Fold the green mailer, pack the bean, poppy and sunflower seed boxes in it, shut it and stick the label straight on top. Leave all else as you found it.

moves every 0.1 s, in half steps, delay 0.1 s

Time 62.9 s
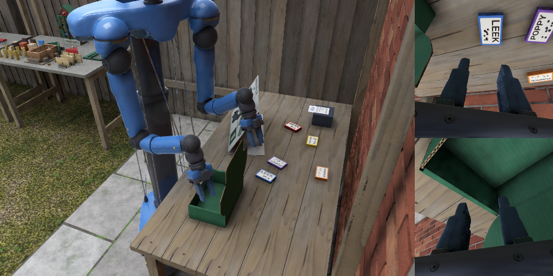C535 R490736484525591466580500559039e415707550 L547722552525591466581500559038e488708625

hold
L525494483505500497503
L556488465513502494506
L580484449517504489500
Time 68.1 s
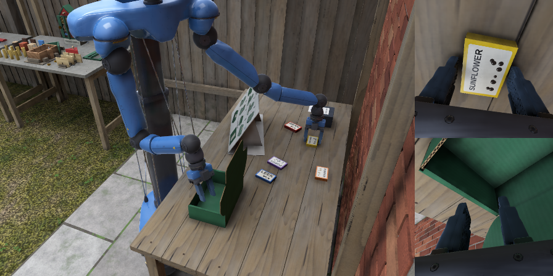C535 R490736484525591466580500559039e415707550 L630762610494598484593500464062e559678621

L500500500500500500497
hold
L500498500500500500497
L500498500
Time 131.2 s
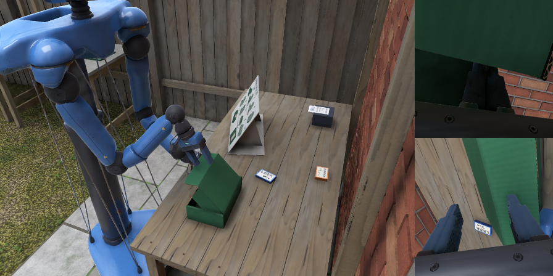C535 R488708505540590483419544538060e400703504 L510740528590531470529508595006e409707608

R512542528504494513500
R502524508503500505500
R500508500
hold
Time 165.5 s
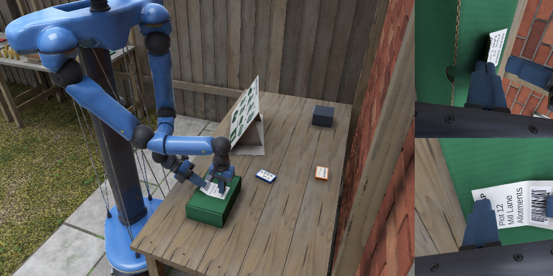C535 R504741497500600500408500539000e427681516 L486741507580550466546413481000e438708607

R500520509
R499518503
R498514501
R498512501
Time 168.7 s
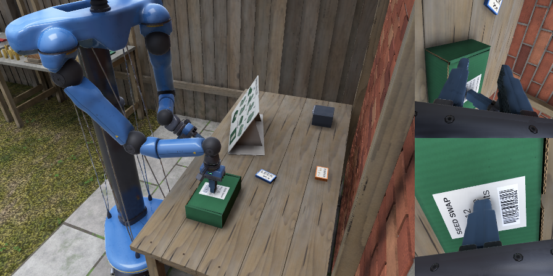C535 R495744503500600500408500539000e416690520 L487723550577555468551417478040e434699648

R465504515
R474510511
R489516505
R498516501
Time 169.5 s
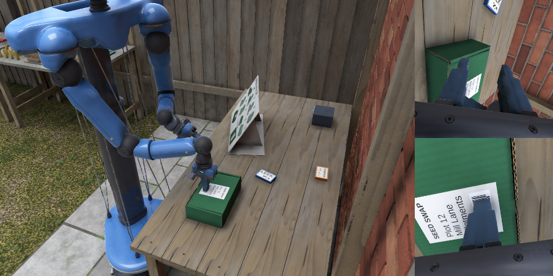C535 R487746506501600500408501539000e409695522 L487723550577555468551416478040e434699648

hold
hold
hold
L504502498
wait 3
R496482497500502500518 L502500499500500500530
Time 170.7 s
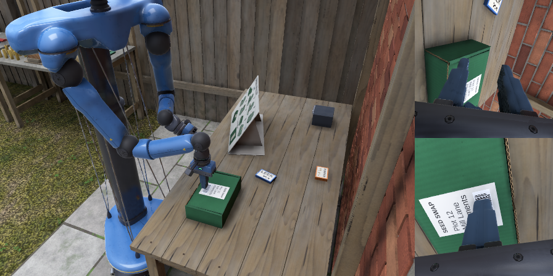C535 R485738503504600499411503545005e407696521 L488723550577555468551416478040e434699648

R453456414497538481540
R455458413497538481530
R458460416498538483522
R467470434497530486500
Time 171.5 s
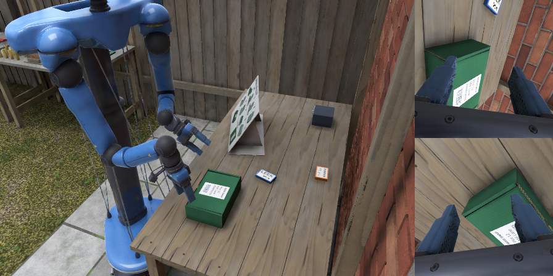C535 R470723473524597490442522579070e393701514 L487723549577555468550416478070e434699648

hold
hold
hold
L496498502
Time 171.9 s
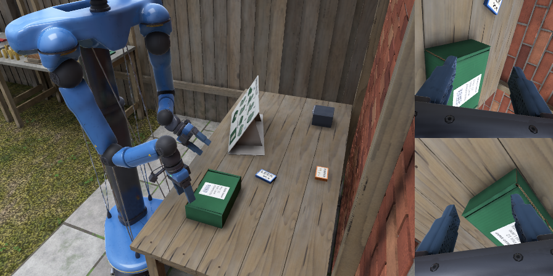C535 R470723473524597490442522579070e393701514 L487723550577555468551416478070e434699648

hold
hold
hold
L499500498
hold
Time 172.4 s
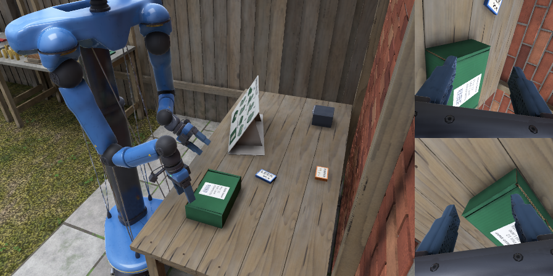C535 R470723473524597490442522578070e393701514 L487723550577555468551416478070e435699648

hold
hold
hold
hold
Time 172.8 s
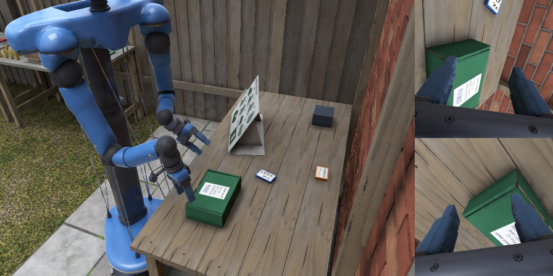C535 R470723473524597490442522578070e393701514 L487723550577555468551416478070e435699648

hold
hold
hold
hold
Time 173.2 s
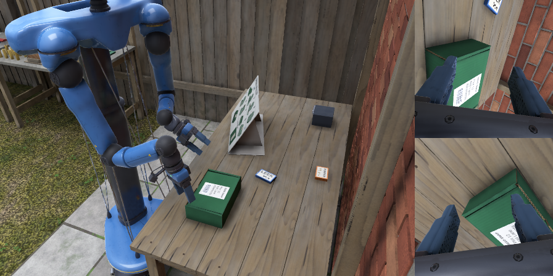C535 R470723473524597490442522578070e393701514 L487723550577555468551416478070e435699648

done
